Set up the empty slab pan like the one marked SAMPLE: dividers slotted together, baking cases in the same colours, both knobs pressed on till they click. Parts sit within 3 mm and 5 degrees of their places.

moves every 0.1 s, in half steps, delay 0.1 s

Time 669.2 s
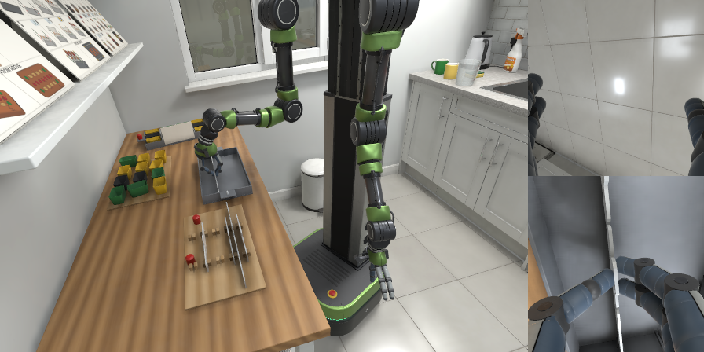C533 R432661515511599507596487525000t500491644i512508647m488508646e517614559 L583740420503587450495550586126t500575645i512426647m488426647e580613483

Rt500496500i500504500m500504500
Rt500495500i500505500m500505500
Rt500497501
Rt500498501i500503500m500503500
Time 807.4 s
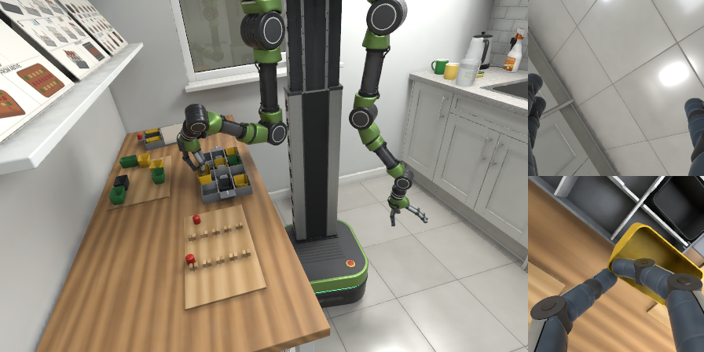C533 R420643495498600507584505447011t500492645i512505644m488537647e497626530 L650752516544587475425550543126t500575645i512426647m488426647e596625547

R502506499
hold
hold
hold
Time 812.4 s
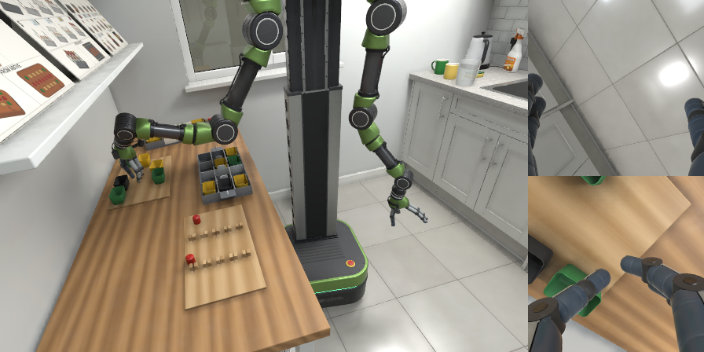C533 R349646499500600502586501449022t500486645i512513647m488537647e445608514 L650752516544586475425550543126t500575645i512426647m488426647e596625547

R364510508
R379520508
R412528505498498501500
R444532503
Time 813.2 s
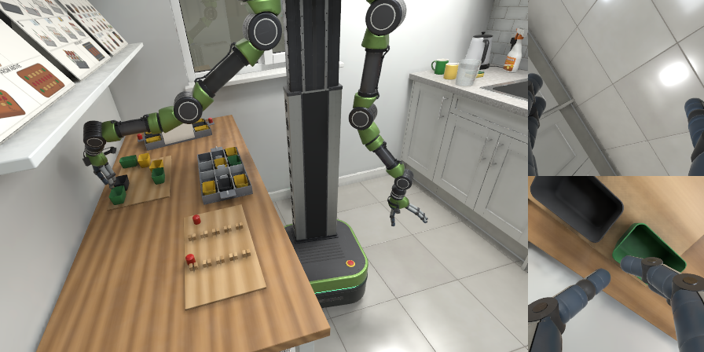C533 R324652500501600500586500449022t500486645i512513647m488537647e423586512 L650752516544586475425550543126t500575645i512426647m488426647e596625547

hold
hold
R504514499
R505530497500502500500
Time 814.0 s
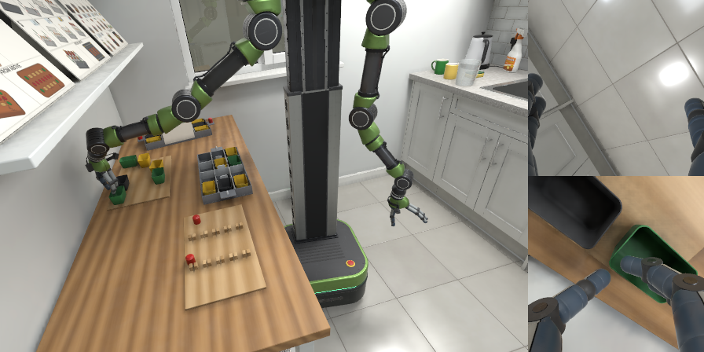C533 R324659499500600500586500448022t500486645i512513647m488537647e421584511 L650752516544586475425550543126t500575645i512426647m488426647e596625547

hold
hold
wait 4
R503496503
hold
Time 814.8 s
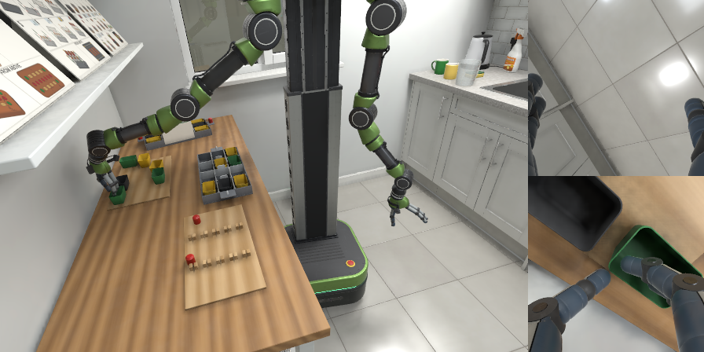C533 R324661499500600500586500449022t500486645i512513647m488537647e421583511 L650752516544586475425550543126t500575645i512426647m488426647e596625547

hold
hold
Rt500502501i500496499
hold
Rt500503500i500496499
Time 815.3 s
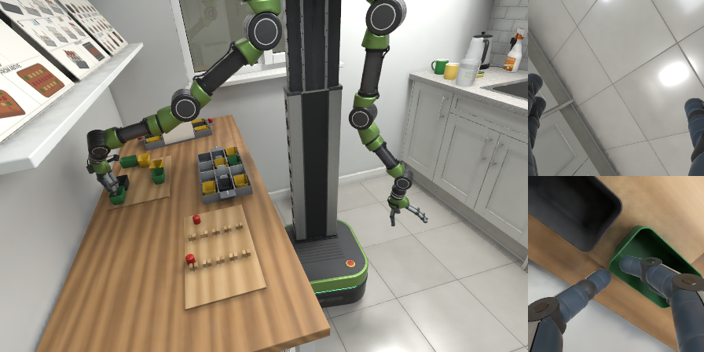C533 R324660499500600500586500449020t500487646i512511646m488537647e421584511 L650752516544586475425550543126t500575645i512426647m488426647e596625547

Rt500504499i500496499
Rt500504499i500496499
Rt500503499i500496498
Ri500496498
Rt500502499i500496498
hold
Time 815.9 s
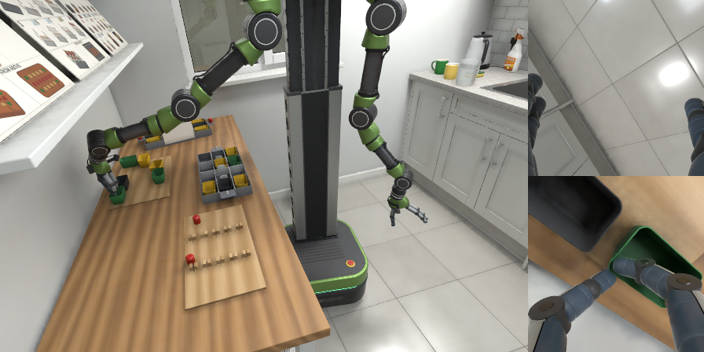C533 R324660499500600500586500449013t500491645i512506644m488537647e421584511 L650752516544586475425550543126t500575645i512426647m488426647e596625547

Rt500503499i500496498
Rt500504499
hold
Rt500503499
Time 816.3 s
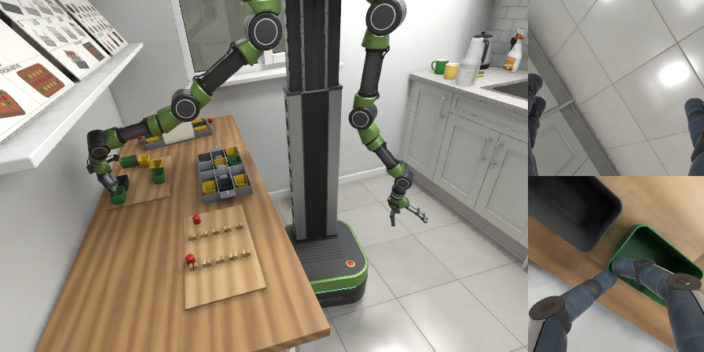C533 R324660499500600500586500449012t500492645i512505644m488537647e421584511 L650752516544586475425550543126t500575645i512426647m488426647e596625547

hold
R501488502
R501470502
R503442503
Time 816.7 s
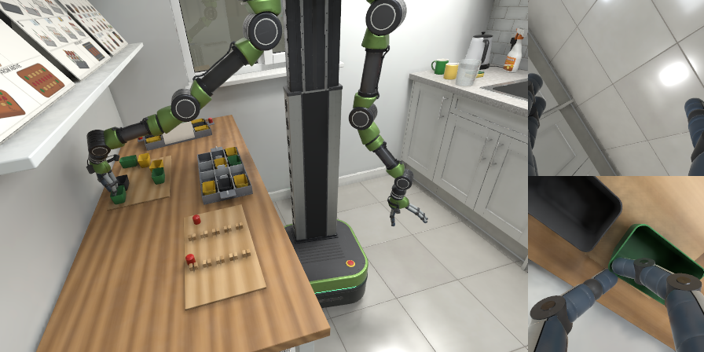C533 R324660499500600500586500449011t500493645i512505644m488537647e421584511 L650752516544586475425550543126t500575645i512426647m488426647e596625547

R507416504
R528408513
R561420527502500500500
R594438544
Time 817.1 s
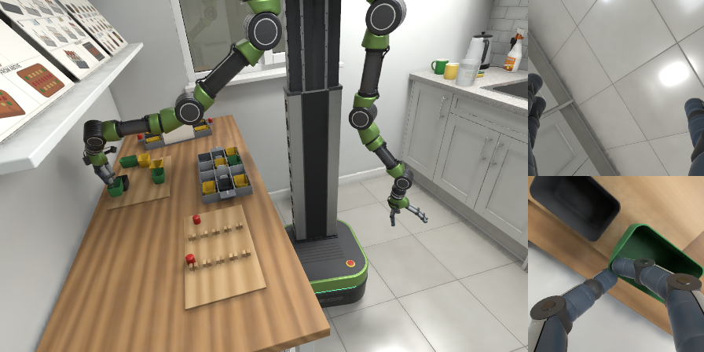C533 R325649500500600500586500448011t500493645i512505644m488537647e424589512 L650752516544586475425550543126t500575645i512426647m488426647e596625547

R624458557
R642472567502500500500
R653484572
R657490573504502499500
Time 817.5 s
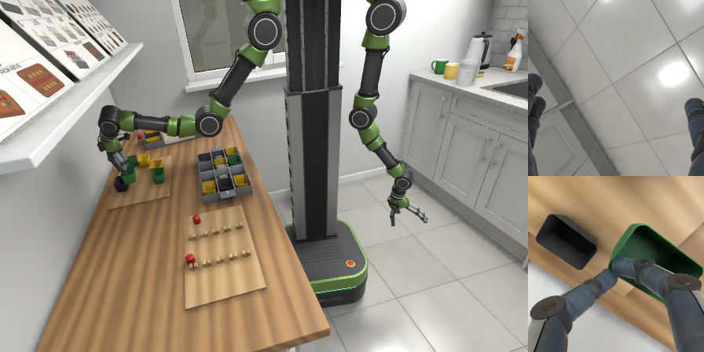C533 R342641507499600501586502449011t500493645i512505644m488537647e440605517 L650752516544586475425550543126t500575645i512426647m488426647e596625547

R657492573
R657494573505502497500
R657494573504500499500
R655496573504500499500
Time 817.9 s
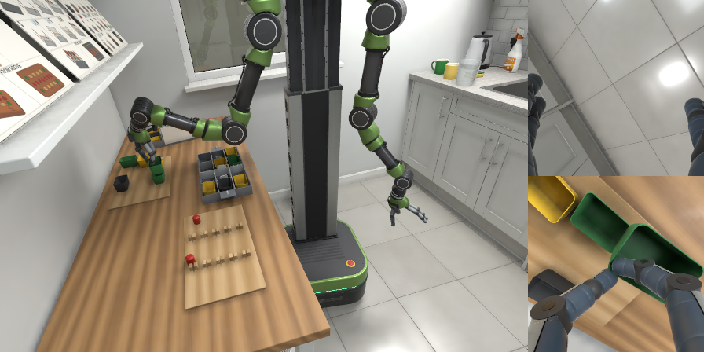C533 R368639519498600503585503448011t500493645i512505644m488537647e462618523 L650752516544586475425550543126t500575645i512426647m488426647e596625547

R653500572
R650504569504502499500
R641514565
R624522557
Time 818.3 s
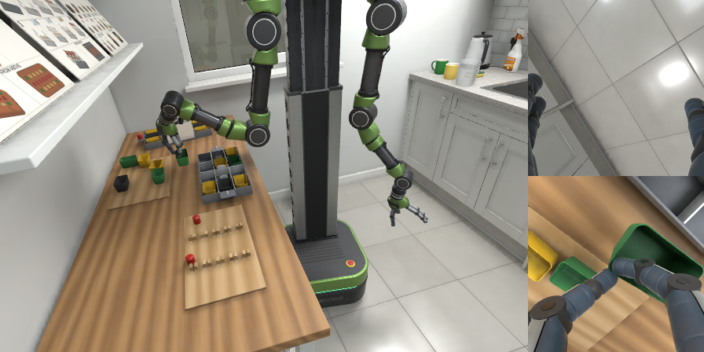C533 R393639531498600504585504448011t500493645i512505644m488537647e485625529 L650752516544586475425550543126t500575645i512426647m488426647e596625547

R592532543502500499500
R559536527
R529528515
hold
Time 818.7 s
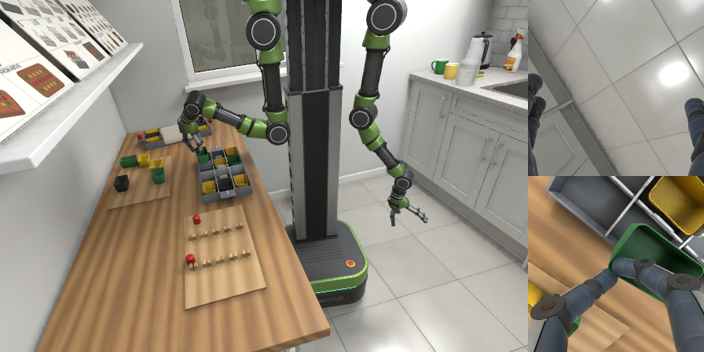C533 R411644539498600506585505448011t500493645i512505644m488537647e506625531 L650752516544587475425550543126t500575645i512426647m488426647e596625547

hold
hold
R500500500
hold
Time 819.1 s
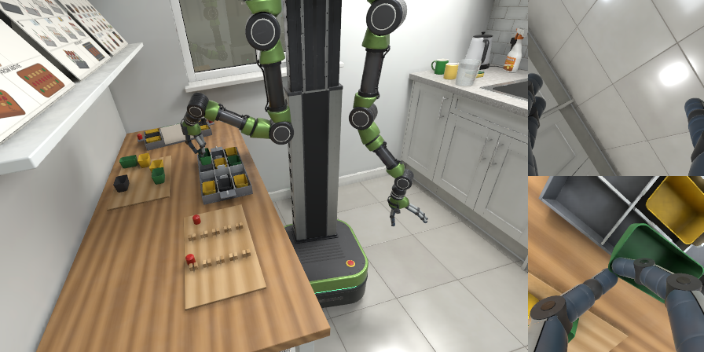C533 R411645539498600506585505448011t500493645i512505644m488537647e506625531 L650752516544586475425550543126t500575645i512426647m488426647e596625547

R500512500500502500500
R498530500500502502500
R498552500
R498568500499502504500
R500568500
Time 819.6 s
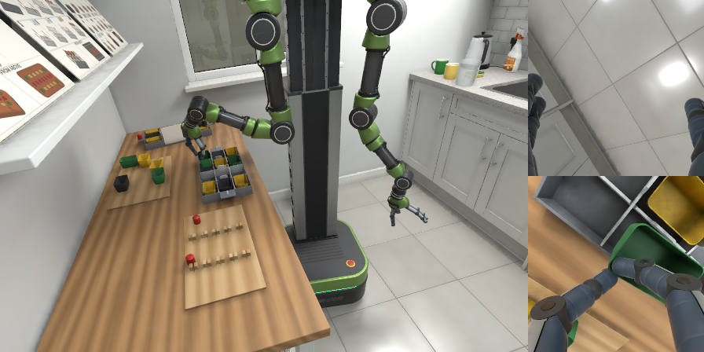C533 R411650539497600506585505447011t500493645i512505644m488537647e509625531 L650752516544586475425550543126t500575645i512426647m488426647e596625547

R502558500
R502536500
R502520500
hold
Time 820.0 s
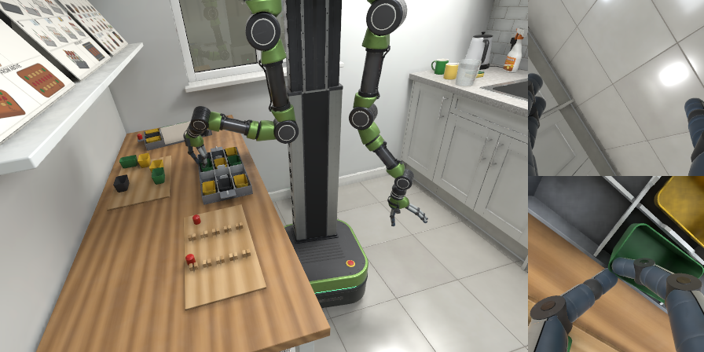C533 R411659539497600506584506446011t500493645i512505644m488537647e512624531 L650752516544587475425550543126t500575645i512426647m488426647e596625547

hold
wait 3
R500500500
R498500500
hold
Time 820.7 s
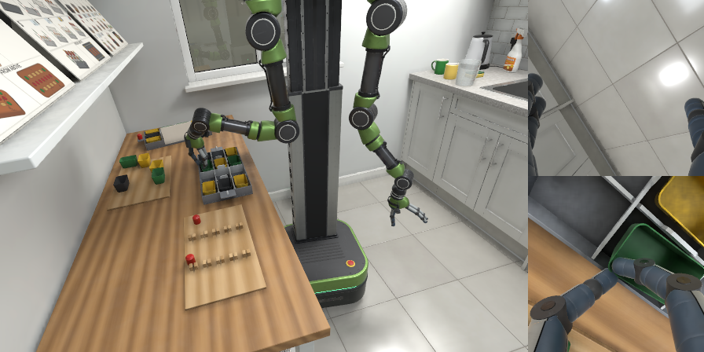C533 R411660539496600506584506446011t500493645i512505644m488537647e512624531 L650752516544587475425550543126t500575645i512426647m488426647e596625547

hold
hold
Rt500497501i500502501
Rt500498500i500502500
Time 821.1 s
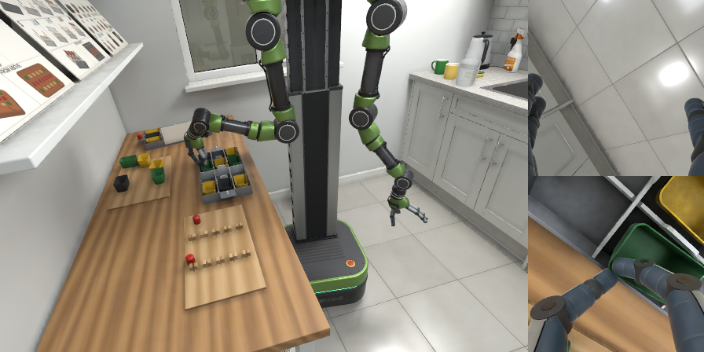C533 R411660539496600506584506446012t500493645i512506644m488537647e512624531 L650752516544587475425550543126t500575645i512426647m488426647e596625547

hold
Rt500498500i500502500
Rt500498500i500502500
Rt500497500i500503501
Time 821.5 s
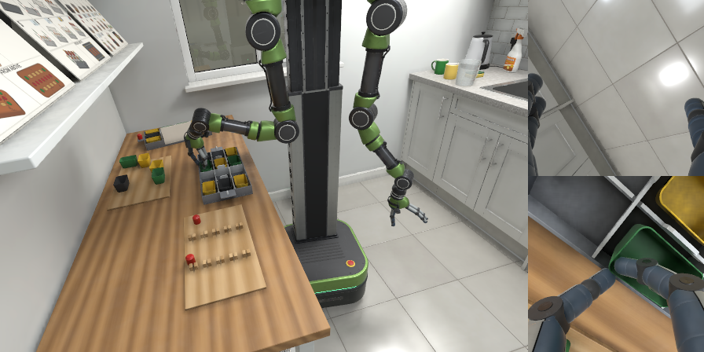C533 R411660539496600506584506446015t500490645i512508644m488537647e512624531 L650752516544587475425550543126t500575645i512426647m488426647e596625547

Rt500497501i500503501
Rt500497501i500504502
Ri500503501
Rt500497500
Rt500498499
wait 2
Rt500500501
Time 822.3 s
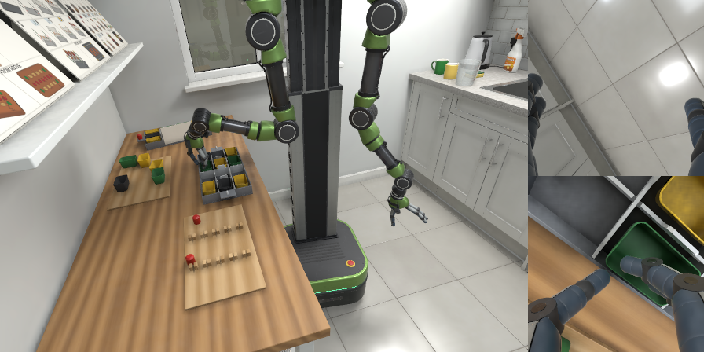C533 R411660539496600506584506446022t500485645i512513646m488537647e512624531 L650752516544587475425550543126t500575645i512426647m488426647e596625547

Ri500500501
R500490502
R500470500t500501500
R500452500
R500442500
R502450500
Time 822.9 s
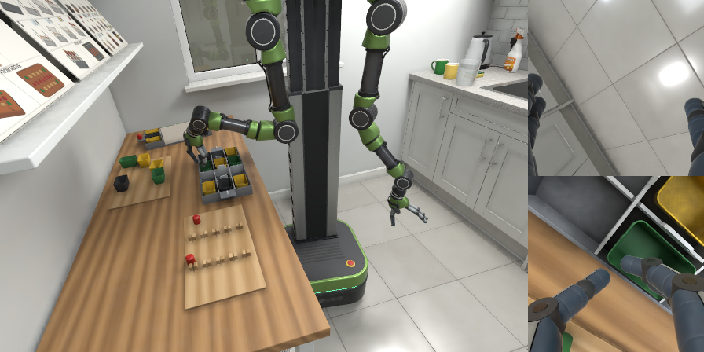C533 R411656539496600506584506446022t500486646i512513647m488537647e511625531 L650752516544586475425550543126t500575645i512426647m488426647e596625547

hold
hold
R500496502
hold
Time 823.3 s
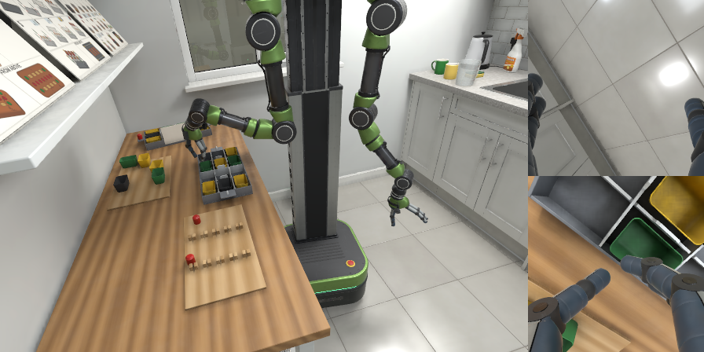C533 R411650539496600506584506446022t500486646i512513647m488537647e509625531 L650752516544586475425550543126t500575645i512426647m488426647e596625547

hold
hold
B494499500
B483497500
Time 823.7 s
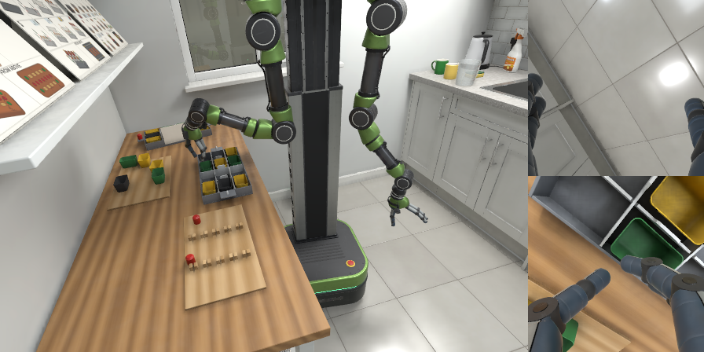C533 R411650539496600506584506446022t500486646i512513647m488537647e508625531 L650752516544587476425550543126t500575645i512426647m488426647e595625548

B470495500
B458494500
B448493500
B440491500
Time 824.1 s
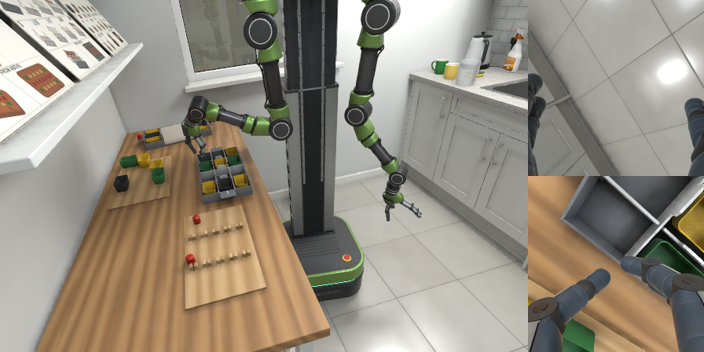C533 R408650552496600506584506447022t500486646i512513647m488537647e506625541 L647752529544587476425550543126t500575645i512426647m488426647e593625558

B436490500
R500500498 B433490500
B433490501
L500500500 B435491501
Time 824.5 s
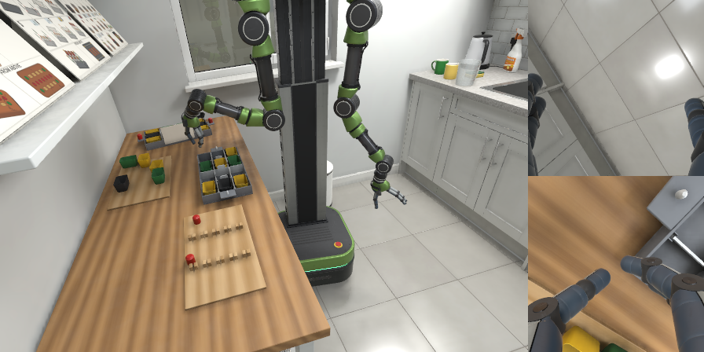C533 R401650578496600506584506446022t500486646i512513647m488537647e500625566 L640752555544586475425550543126t500575645i512426647m488426647e587625583

B440491500
B447492500
B457493500
B468496500
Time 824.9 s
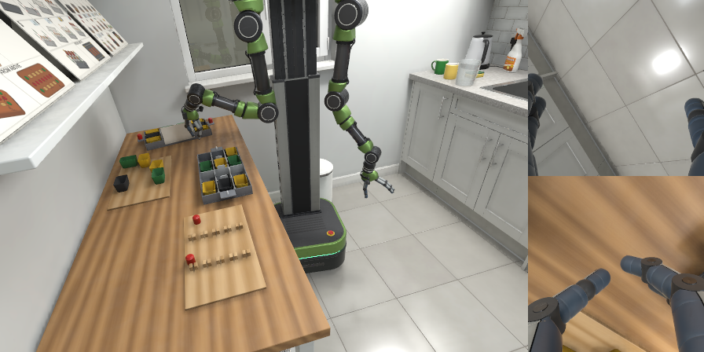C533 R395650602496600505584506447022t500486646i512513647m488537647e494625591 L634752579544586475425550542126t500575645i512426647m488426647e580625608

B481498500
hold
hold
hold
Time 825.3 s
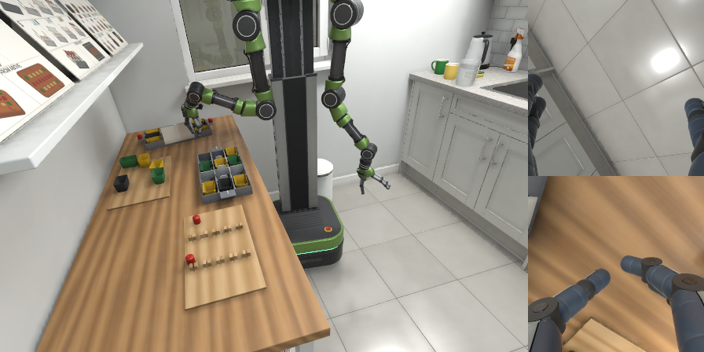C533 R393650609496600505584506447022t500486646i512513647m488537647e492625600 L633752586544586475425550542126t500575645i512426647m488426647e578625617

hold
hold
hold
hold
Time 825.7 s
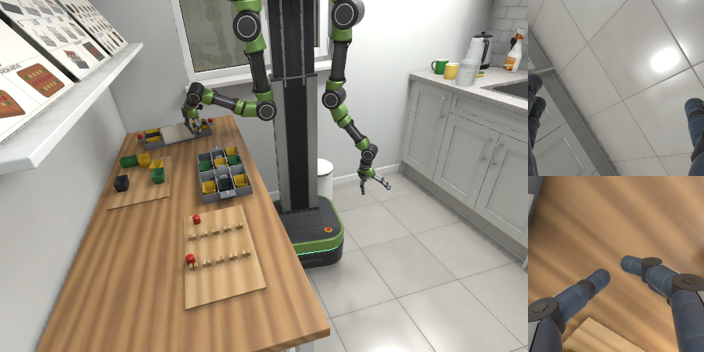C533 R394650608496600506584506447022t500486646i512513647m488537647e492625600 L633752585544587476425550543126t500575645i512426647m488426647e578625616

hold
hold
R485498494
R466498488
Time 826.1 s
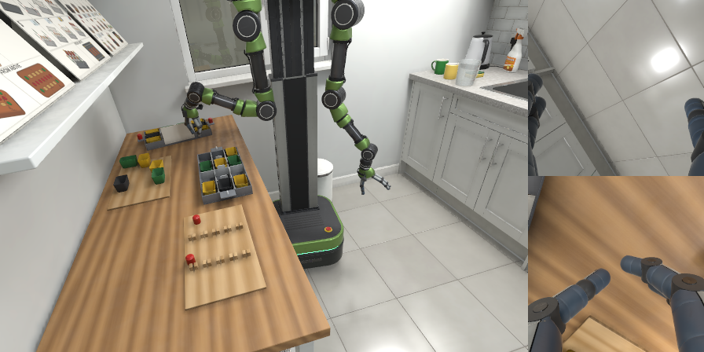C533 R394650608496600506584506447022t500486646i512513647m488537647e492625600 L633752585544587476425550543126t500575645i512426647m488426647e578625616

R432496475498500500500
R404494464
R377492454497498497500
R362490448
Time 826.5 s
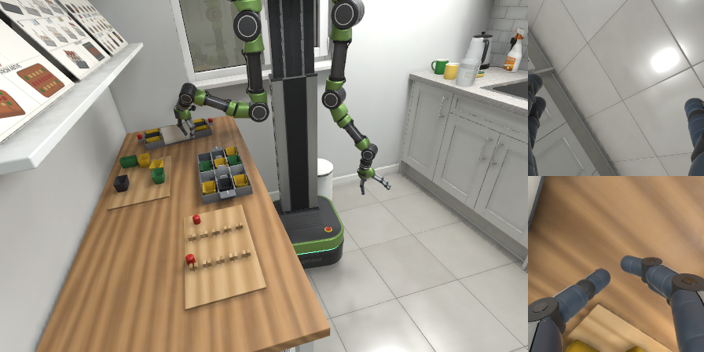C533 R382650604497600505584506447022t500486646i512513647m488537647e482626599 L633752585544587475425550543126t500575645i512426647m488426647e578625616

R353490446
R351488445498498500500
R351488443496498499500
R351488443
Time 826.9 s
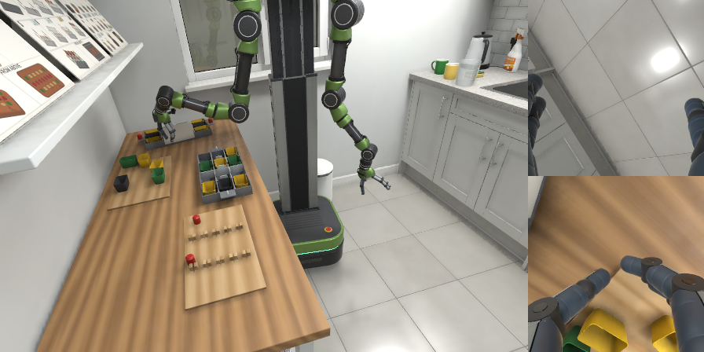C533 R355648593499600504585503448022t500486646i512513647m488537647e452621595 L633752585544586475425550543126t500575645i512426647m488426647e578625616

R351488443496498501500
R353490444496498501500
R355492446496498501500
R360496448
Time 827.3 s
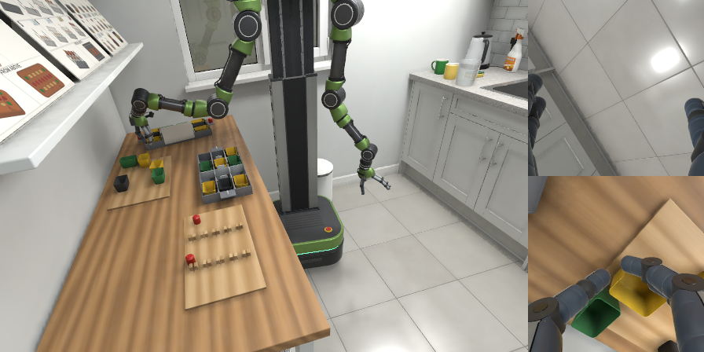C533 R333647585500600502586501448022t500486646i512513647m488537647e434613591 L633752585544586475425550543126t500575645i512426647m488426647e578625616

R370506452496498501500
R383516455
R415526469
R447530481
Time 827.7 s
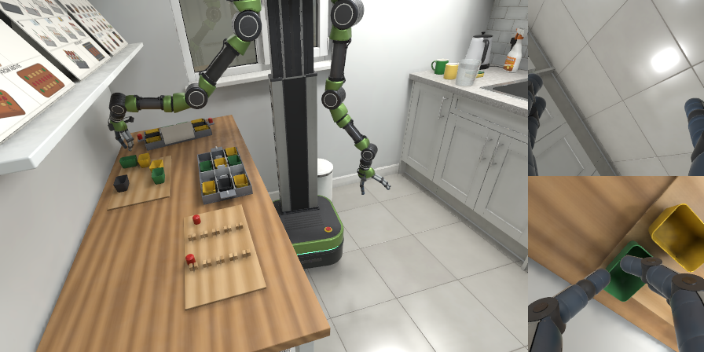C533 R312649577501600501586500449022t500486646i512513647m488537647e413597586 L633752585544586475425550543126t500575645i512426647m488426647e579625616

R475526492500500502500
hold
hold
hold
